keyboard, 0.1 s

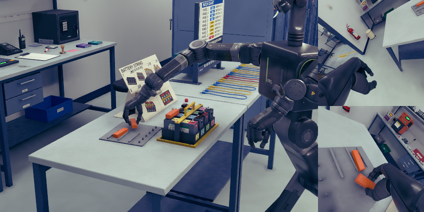R -123 755 2036, 0 100 0, -99 0 -17, 20, tips 15 29 124, 23 64 125, 7 64 125, -10 40 59, -21 40 53. L 336 591 1376, 0 100 0, 99 0 16, 6, tips 16 -32 124, 16 -62 126, 6 -43 74, -10 -40 66, -22 -39 59. Base. Camera 792, 0 31 95, 100 0 0

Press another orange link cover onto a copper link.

R> d10 r10 w1 q6 x15
